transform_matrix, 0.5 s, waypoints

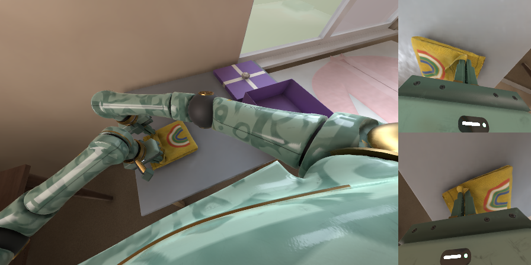R 505 30 45, -1 -31 -95, -1 -95 31, 4. L 369 35 46, 6 -31 -95, 0 95 -31, 2. Base. Head -25 58. Camera 139 -29 533, 48 -22 -85, -42 -91 0
right matrix: 1.000 -0.009 -0.011 0.505 -0.012 -0.952 -0.306 0.030 -0.008 0.306 -0.952 0.045; gripper: 0.004
left matrix: -0.998 0.003 0.060 0.369 -0.016 0.952 -0.306 0.035 -0.058 -0.307 -0.950 0.046; gripper: 0.002
base: 0.000 0.000 0.000
head: -0.435 1.011

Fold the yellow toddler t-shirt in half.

right matrix: 1.000 -0.010 -0.009 0.505 -0.012 -0.950 -0.313 0.032 -0.006 0.313 -0.950 0.041; gripper: 0.003
left matrix: -0.998 0.003 0.061 0.369 -0.016 0.950 -0.312 0.037 -0.059 -0.312 -0.948 0.042; gripper: 0.001
